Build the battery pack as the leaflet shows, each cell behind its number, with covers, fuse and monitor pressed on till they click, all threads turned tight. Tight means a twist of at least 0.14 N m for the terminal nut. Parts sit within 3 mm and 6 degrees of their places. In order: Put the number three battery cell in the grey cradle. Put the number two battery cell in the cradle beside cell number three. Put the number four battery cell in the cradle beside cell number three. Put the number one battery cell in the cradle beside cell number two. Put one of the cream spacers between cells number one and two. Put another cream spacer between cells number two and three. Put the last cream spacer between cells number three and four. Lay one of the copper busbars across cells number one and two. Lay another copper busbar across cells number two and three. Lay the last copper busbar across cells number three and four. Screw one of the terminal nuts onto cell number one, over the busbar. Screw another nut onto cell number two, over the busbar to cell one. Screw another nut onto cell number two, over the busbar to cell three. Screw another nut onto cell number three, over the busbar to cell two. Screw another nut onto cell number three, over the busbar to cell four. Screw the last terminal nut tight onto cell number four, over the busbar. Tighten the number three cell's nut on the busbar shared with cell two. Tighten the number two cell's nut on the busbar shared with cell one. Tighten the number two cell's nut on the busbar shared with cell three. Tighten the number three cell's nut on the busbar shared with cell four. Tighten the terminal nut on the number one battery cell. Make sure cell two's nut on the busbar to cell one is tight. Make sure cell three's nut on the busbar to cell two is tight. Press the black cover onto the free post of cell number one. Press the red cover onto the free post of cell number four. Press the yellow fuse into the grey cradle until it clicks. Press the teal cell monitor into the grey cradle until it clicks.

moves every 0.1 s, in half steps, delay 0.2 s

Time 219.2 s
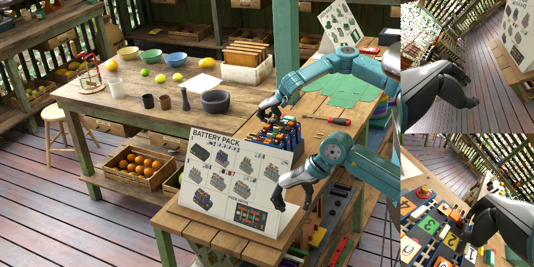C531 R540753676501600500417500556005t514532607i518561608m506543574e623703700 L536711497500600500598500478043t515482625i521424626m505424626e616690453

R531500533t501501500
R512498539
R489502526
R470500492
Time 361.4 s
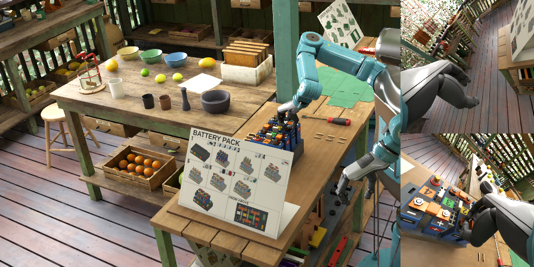C531 R557752663500600500436500577002t517534606i518558608m506544565e589688713 L578711499500600500599500513043t515482625i521424626m505424626e668690486

R499502497t500498500i500502500m500500501
R499500497t500497501i500503500
R501496498t500497500
R500490500i500503500e505484498
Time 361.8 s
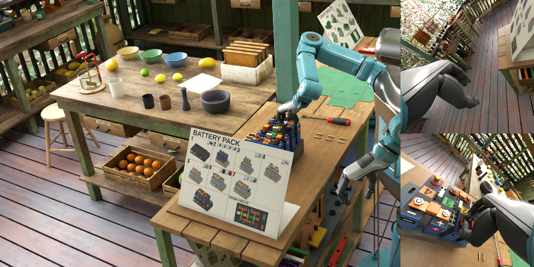C531 R557752663500600500436500577003t518534606i519558608m506545565e589688713 L578711499500600500599500513043t515482625i521424626m505424626e668690486

R500484500i499503500m500499504e508478497
R500482500m500500506e508478497
Ri499501499m500500506e505486498
Rm500500505
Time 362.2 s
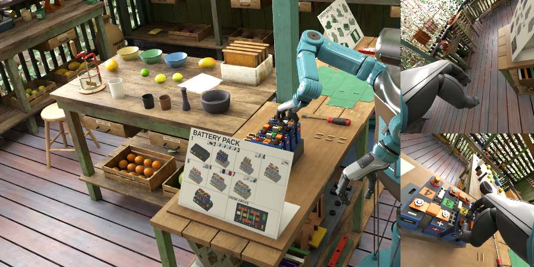C531 R557750663500600500436500577007t518531606i519562608m506544566e590686712 L578711499500600500599500513043t515482625i521424626m505424626e668690486

R499500502
hold
hold
hold
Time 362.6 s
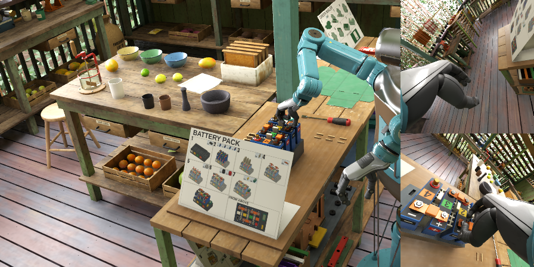C531 R557749663500600500436500577008t518531606i518563608m506544573e591684712 L578711499500600500599500513043t515482625i521424626m505424626e668690486

R500500500500482500500
R499500497500460500500
R500500500500438500500
R500500500500424500500
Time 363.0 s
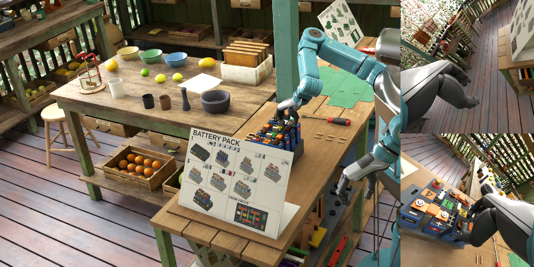C531 R557749663500600500430500571008t518531606i518563608m506544574e591684713 L578711499500600500599500513043t515482625i521424626m505424626e668690486

R500502500500426500500e542516563
R498502499499438502500
R498512499500462500500
R500522500500482500500
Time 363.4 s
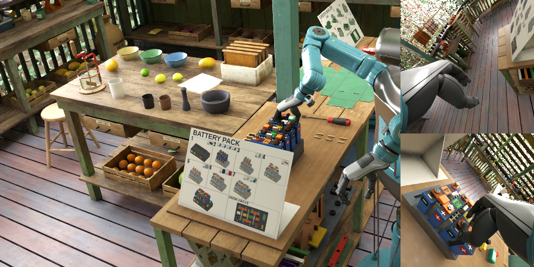C531 R557749663500600500404500529008t518531606i518563608m506544574e598687724 L578711499500600500599500513043t515482625i521424626m505424626e668690486

R500518500
hold
hold
hold
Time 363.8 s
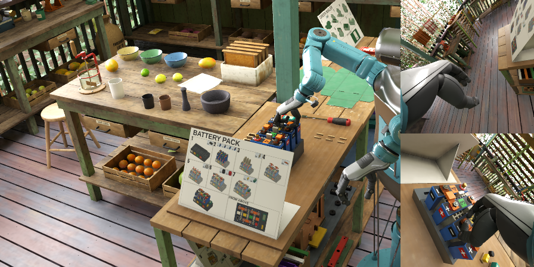C531 R557752663500600500401500516008t518531606i518563608m506544574e600690728 L578711499500600500599500513043t515482625i521424626m505424626e668690486

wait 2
Rt500505500i500495500
hold
Ri500495500
R500500500t500498500i501495500
Rt500501499i500497499
R500502500t501509495i502491494m500500498
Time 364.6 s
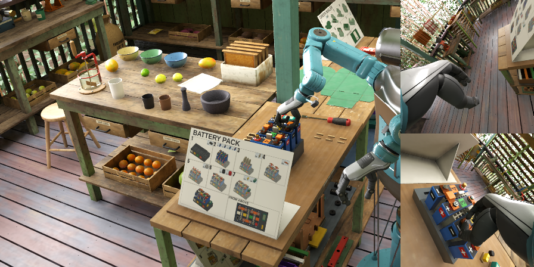C531 R557752663500600500401500516003t518534607i518559608m506544574e601690728 L578711499500600500599500513043t515482625i521424626m505424626e668690486

Rt502517491i503485490m500500497
Rt502513493i503488492m500500497
R500502500500510500500t501508496i501492495m500500497
R500502500500528500500m500500497
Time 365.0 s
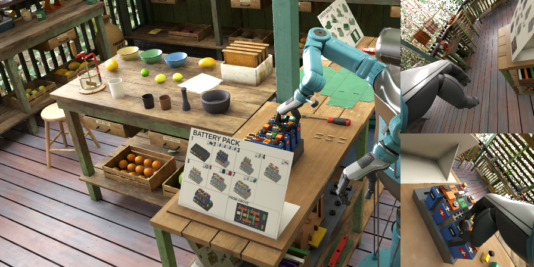C531 R557752663500600500401500516002t517534606i519558608m506544572e600690728 L578711499500600500599500513043t515482625i521424626m505424626e668690486

R499502502500542500500m500500497
R500500504500548500500t502508496i501492495m500500497
R502500505500550500500t501510494i502490494m500500497e474484458
R502500505500550500500t501511493i502489493m500500497
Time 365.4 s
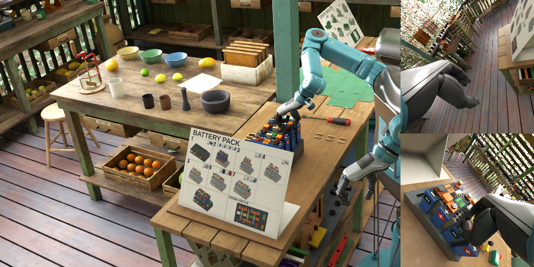C531 R556752662500600500407500536000t518535605i519556607m506544568e597689724 L578711499500600500599500513043t515482625i521424626m505424626e668690486

R502500505500544500500t501513492i502487492m500500497
R502500505500534500500t502515491i502486491m500501498
R502498505500526500500t502516490m500501498
R504500504501522498500t502515491i502486491
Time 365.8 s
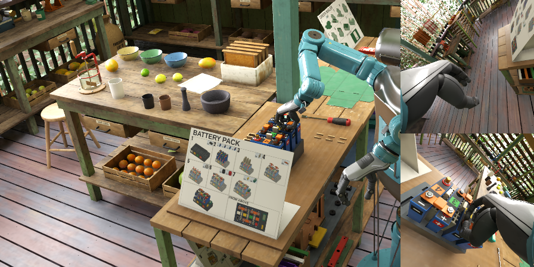C531 R556753662500600500423500564000t518536605i522554606m506544564e592687716 L578711499500600500599500513043t515482625i521424626m505424626e668690486

R504500506500520500500t501516492
R501500503500514500500t501513494i502489495
R499502502500510500500t498501503i499500503m500499512
Rt499502502
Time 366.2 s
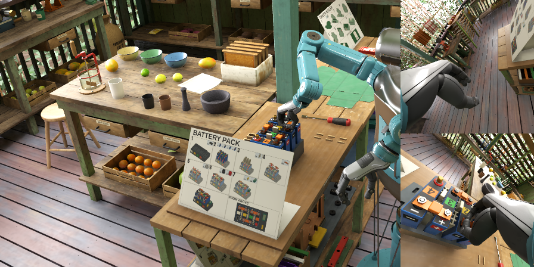C531 R557752663500600500433500575000t519540604i520551605m506545563e590687713 L578711499500600500599500513043t515482625i521424626m505424626e668690486

Rt499503502
Rt500506497i501494497m500500501
Rt501513491i503488491m500500497
Rt502516488i504484488m500500498
Rt501512492i502490492
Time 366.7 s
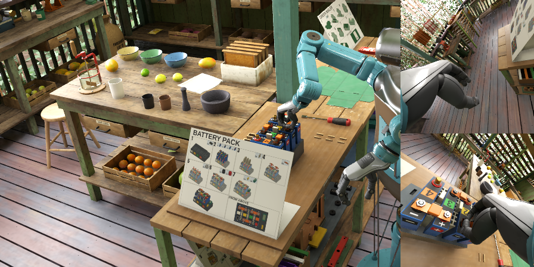C531 R556752662500600500436500577000t518541606i519551608m506544574e590687712 L578711499500600500599500513043t515482625i521424626m505424626e668690486

R499504502t500501499i500502498m500500501
Rt499492501i498511501m500500502
R499502502t499490502i498512502
R502498501m500500502
R502492501t499493502
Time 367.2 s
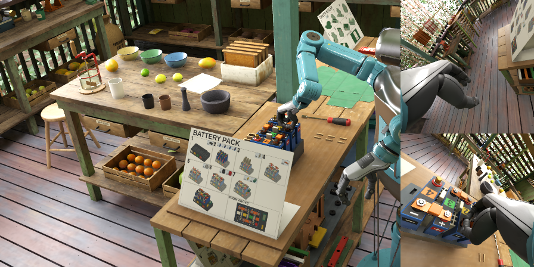C531 R556752662500600500436500577000t518540605i519554606m507544573e589687712 L578711499500600500599500513043t515482625i521424626m505424626e668690486

R500488500t499495501
R498484499t500499500
R500488500t500501500
R500494500
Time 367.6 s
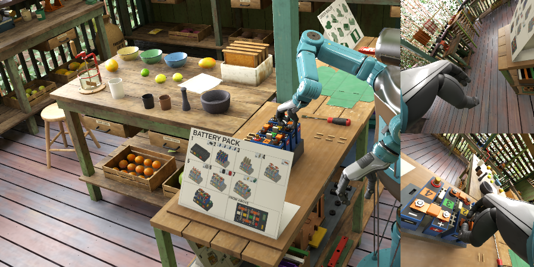C531 R557751663500600500436500577008t517530607i518563608m507543574e590686712 L578711499500600500599500513043t515482625i521424626m505424626e668690486

hold
hold
R500500500503482499500e508494511
R500500500503460499500
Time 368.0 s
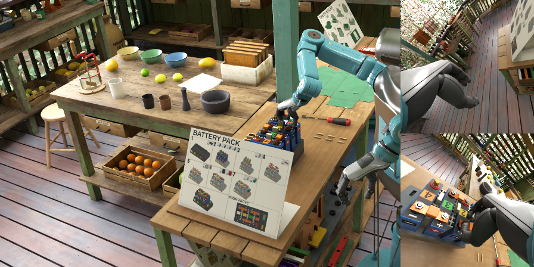C531 R556749663500600500436500577007t518531607i518563608m507543574e590685712 L578711499500600500599500513043t515482625i521424626m505424626e668690486

R500500500500436500500
R500500500498424499500
R502500501500426500500e543516566
R502502501500438500500
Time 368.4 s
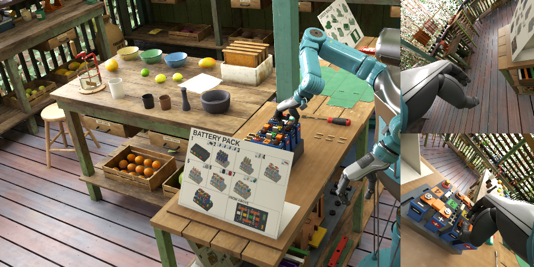C531 R556749663500600501414500552007t518531607i518563608m507543574e593686717 L578711499500600500599500513043t515482625i521424626m505424626e668690486

R500512500500462500500
R500522500500484500500
R500518500
hold
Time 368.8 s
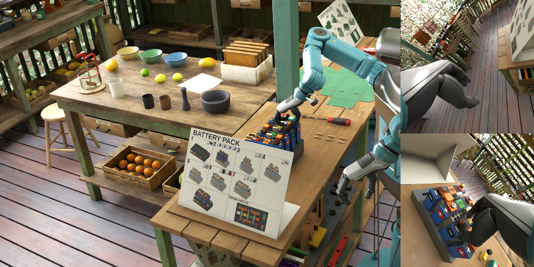C531 R557751663500600501401500517007t518531607i518563608m507543574e600690728 L578711499500600500599500513043t515482625i521424626m505424626e668690486

hold
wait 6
Rt500504500i500495500
Rt500505500
Ri501495500
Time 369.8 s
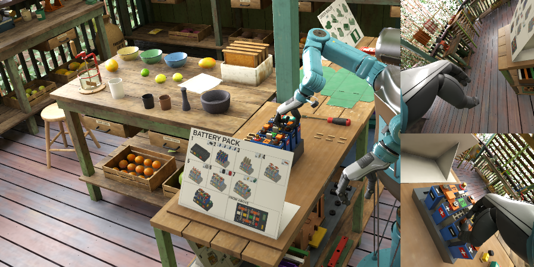C531 R557752663500600501401500517007t518531607i518563608m507543574e600691728 L578711499500600500599500513043t515482625i521424626m505424626e668690486

Rt500498499i501495499
Rt501500498i501497498
Rt501509494i502491494m500500497
Rt502515492i503487491
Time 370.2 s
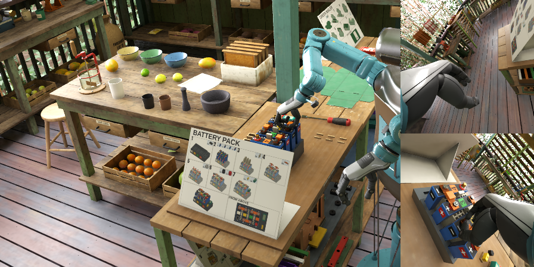C531 R557752663500600501401500517003t517533607i518558609m507543574e600691728 L578711499500600500599500513043t515482625i521424626m505424626e668690486

Rt501511494i501490494m500500497
R500500500500506500500t502513494i503488493m500500497
R499500502500524500500t502513493m500500497
R499500502500540500500t502514493i501487493m500500497
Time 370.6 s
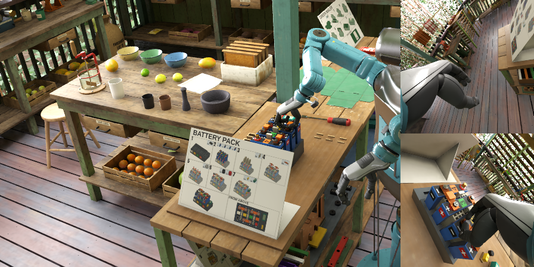C531 R557752663500600501401500517003t517533606i518558608m507544572e600691728 L578711499500600500599500513043t515482625i521424626m505424626e668690486

R497500501500548500500t502515492i496489493m500500497
R496500504499550502500t501513493i499494497m500500497e474486458
R496500504499550502500t502515491i501492494m500500497
R496500504502546501500t502516490i502490493m500500497
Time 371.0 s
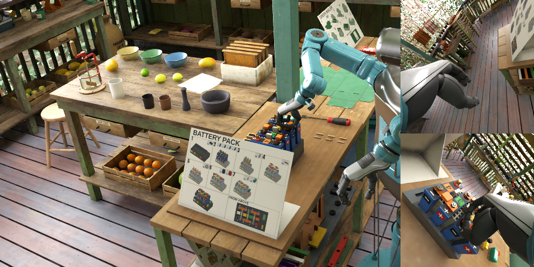C531 R557752662501600501408500539000t518538605i521549604m507544568e596689723 L578711499500600500599500513043t515482625i521424626m505424626e668689486

R496502504500536500500t502516489
R496502504500526500500t502519488i503487491m500501498
R496502504500518500500i503486491
R496502504
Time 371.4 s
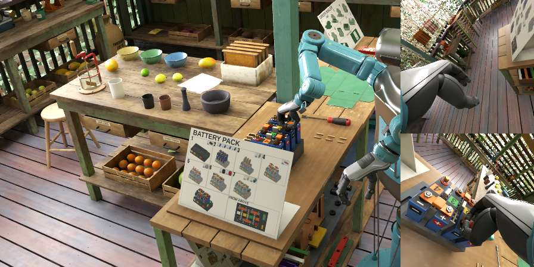C531 R557752662500600500424500565000t518538605i520549605m507544564e591687715 L578711499500600500599500513043t515482625i521424626m505424626e668690486

Rt502520488i503485490
R499502502t502521487i503485489
Rt503520487
Rt503519487i504486488
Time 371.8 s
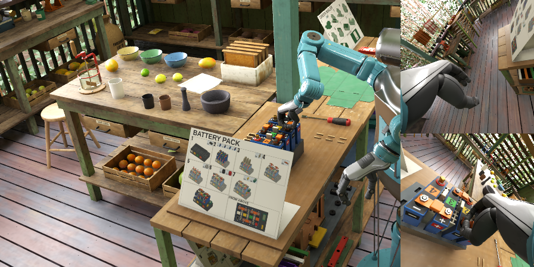C531 R557752662500600500430499571000t518539606i520548606m507545563e590687713 L578711499500600500599500513043t515482625i521424626m505424626e668690486

Ri504487488
R500502500t503518487
Rt503517487i504488489
R499504502500506500500t502513490i503492492m500500501
R498504504498514499500t500501496i501503498m500498504
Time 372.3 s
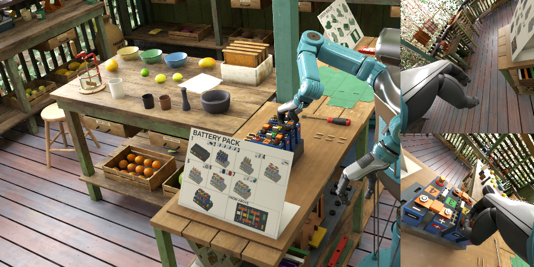C531 R557752662500600501430499571000t518540605i520549606m507545563e590687713 L578711499500600500599500513043t515482625i521424626m505424626e668690486

R496504503498512499500t499489502i499515502m500498507
R496502503500506500500t499486502i498517504m500499506
R499498502500502500500i499513504m499500506
R500494500t500494502i499505502m499501505
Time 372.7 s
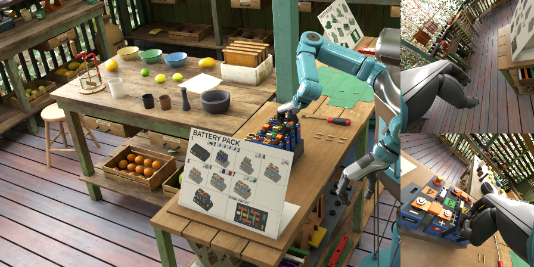C531 R556752663500600500435500576000t518536604i520558606m507543568e589688712 L578711499500600500599500513043t515482625i521424626m505424626e668690486

R500486500t500500499i499500500
R500482500t500502499i499498499
R500486500
Rt500502500
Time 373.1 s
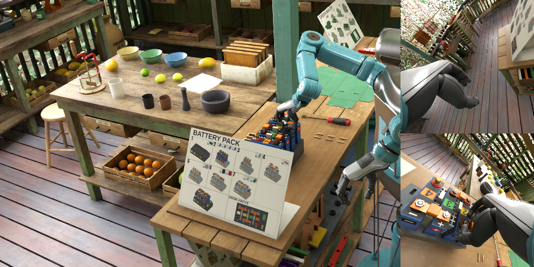C531 R556751663500600500435500576012t517528605i518566609m506544574e590687712 L578711499500600500599500513043t515482625i521424626m505424626e668690486

Ri500499500
hold
Rt500501501
R500500500500494500500
R500500500500478500500
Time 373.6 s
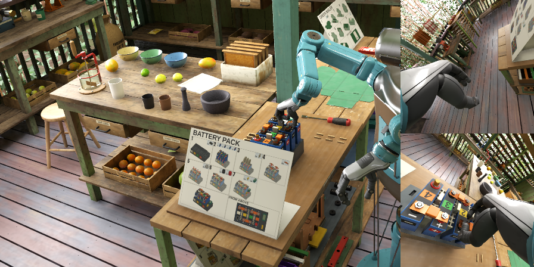C531 R556749663500600500435500576009t517530605i518565608m506544574e590686713 L578711499500600500599500513043t515482625i521424626m505424626e668690486

R500500500500458500500
R503500499500436500500e531510551
R503500499500424500500
R500500500500428500500
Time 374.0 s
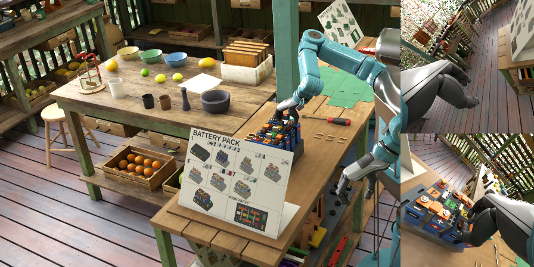C531 R556749663500600500421500561009t517531606i518565608m506544574e592687716 L578711499500600500599500513043t515482625i521424626m505424626e668690486

R500504500499444502500e535518546
R500514500500468500500
R500520500500486500500
R500516500
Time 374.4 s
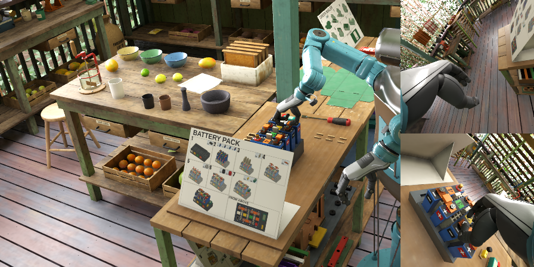C531 R557750663500600500402500520009t517531606i518565608m506544574e599691727 L578711499500600500599500513043t515482625i521424626m505424626e668690486

hold
hold
hold
hold
hold
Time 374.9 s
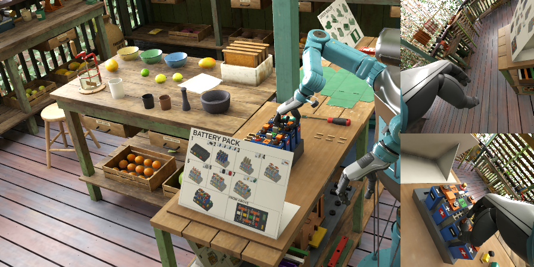C531 R557752663500600500401500516009t517531606i518565608m506544574e600692729 L578711499500600500599500513043t515482625i521424626m505424626e668690486

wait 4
Rt500504500i500496500
hold
hold
Rt500499500i501496500
Rt500497500i501496500
Ri500496500
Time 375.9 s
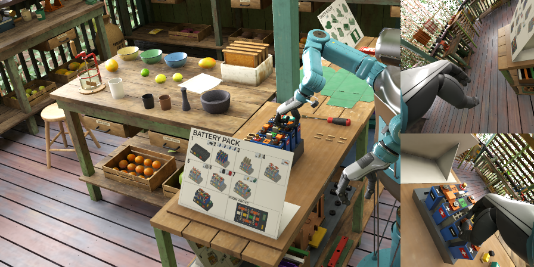C531 R557752663500600500401500516004t517534606i518562608m506544574e600692729 L578711499500600500599500513043t515482625i521424626m505424626e668690486

Ri500496500
Ri500496500
Rt501502499i501499498
Rt501509496i502493494m500500498
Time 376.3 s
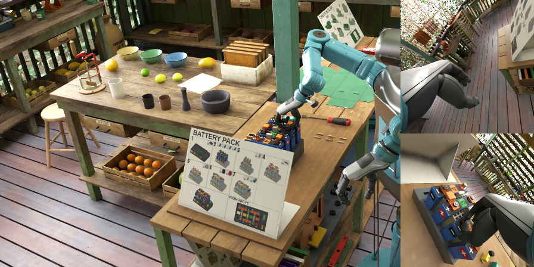C531 R556752663500600500401500517005t517531606i518557609m506544574e600692729 L578711499500600500599500513043t515482625i521424626m505424626e668690486

Rt502516492i503487490m500500497
R500500500t502518490i503484488
Ri503484489m500500497
Rt500513493i503485491m500500497
R501500503500510500500m500500497
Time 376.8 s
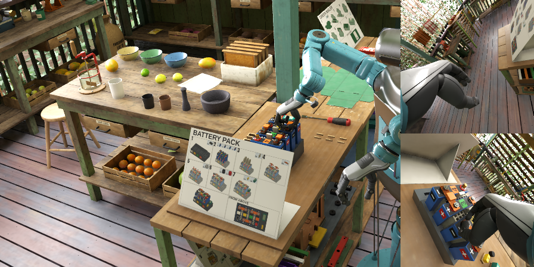C531 R556752662500600500401500516000t520540603i519554605m506544571e600692729 L578711499500600500599500513043t515482625i521424626m505424626e668690486

R500502500500528500500t498496504i499502503m500500505
R500504500500544500500t498500503i500500502
R499504502500544500500t498501503i500499502
R499504502500528500500t499502502
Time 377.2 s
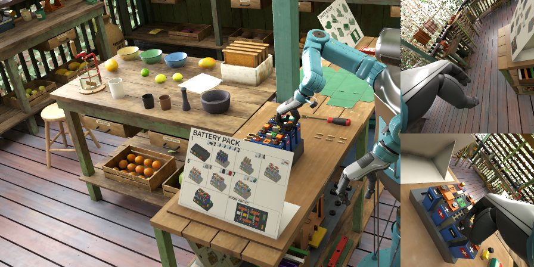C531 R556752663500600500403500525000t519541604i520552606m506543569e599692727 L578711499500600500599500513043t515482625i521424626m505424626e668690486

Rt499501499i500498499
Rt501510494i502490494m500500497
R499500502500500500500t502517489i503484489
Rt502519487i504483487m500500497
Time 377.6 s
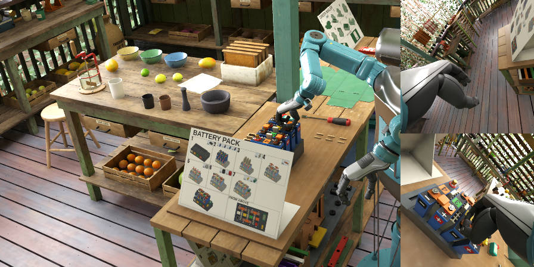C531 R556752662499600500410499544000t518541606i519552608m506544574e595690722 L578711499500600500599500513043t515482625i521424626m505424626e668690486

Rm500500497
Rm500500497
Ri504483488m500500497
R500500500500504500500
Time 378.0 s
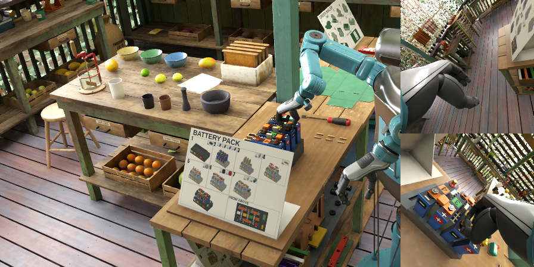C531 R556752663499600500410499544000t518541606i519551607m506544570e595690722 L578711499500600500599500513043t515482625i521424626m505424626e668690486

R499502502500540500500t502513491i503489492
R499504502499578497500t500501497i500502498m500500502e463482435
R499504502501568498500t499490500i499512501m500501504e471478441
Rt499489501i498514502m500501504e490482471
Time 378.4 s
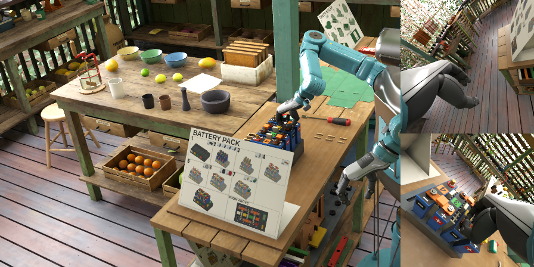C531 R556752663499600500415500553000t518541606i519550607m506544568e593690720 L578711499500600500599500513043t515482625i521424626m505424626e668690486

R502496501500506500500t499490502m500500502
R502492501t500494502m500500502
R498488499t500498501
R498484499m500500502
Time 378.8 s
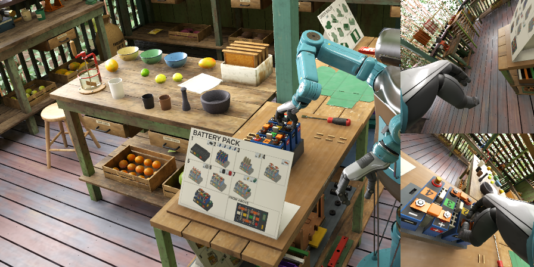C531 R556752663500600500435500576007t517532606i518563608m506544572e590686712 L578711499500600500599500513043t515482625i521424626m505424626e668690486

R500488500t500501500
R500494500m500499501
hold
hold
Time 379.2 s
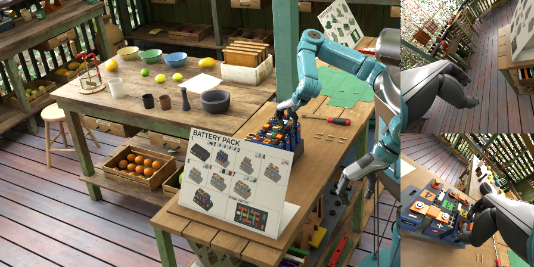C531 R556749663500600500435500576010t518530607i517565608m506544574e590685712 L578711499500600500599500513043t515482625i521424626m505424626e668690486

hold
R500500500500482500500
R501500498500460500500t500501500e518498527
R503500499499438502500
R503500499499424502500
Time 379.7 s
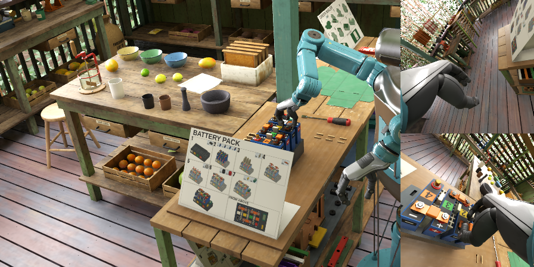C531 R556749663501600500432500573009t518530607i517565608m506543574e591685713 L578711499500600500599500513043t515482625i521424626m505424626e668690486

R502500501500426500500
R500502500500440500500
R501512498500464500500
R501522498500484500500e507508512
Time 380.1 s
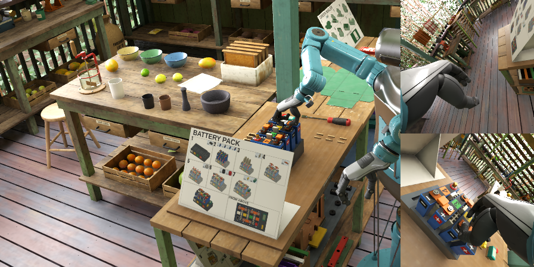C531 R556749663500600500406500533008t518531607i517565608m506543574e598688724 L578711499500600500599500513043t515482625i521424626m505424626e668690486

R500518500
hold
Ri500499500
hold
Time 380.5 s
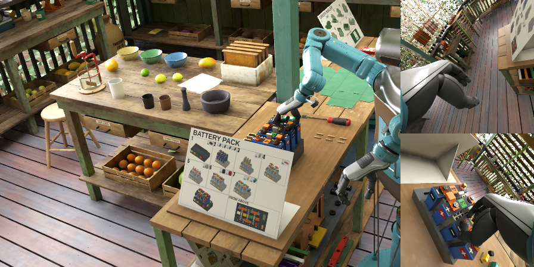C531 R556752662500600500401500517008t518531607i517565608m506543574e600691728 L578711499500600500599500513043t515482625i521424626m505424626e668690486

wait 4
Rt500504500i501496500
hold
hold
Rt500499500i500496500
Rt500497500
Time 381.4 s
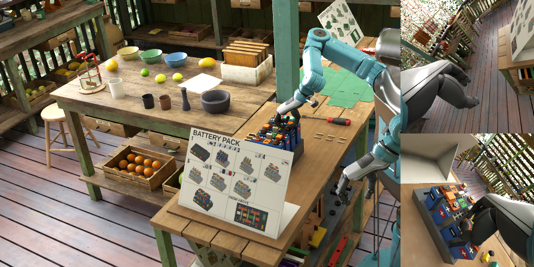C531 R557752663500600500401500517003t518534607i518561608m506543574e600691728 L578711499500600500599500513043t515482625i521424626m505424626e668690486

Ri500496500
Ri501496500
Ri501496500
Rt500504498i500498498
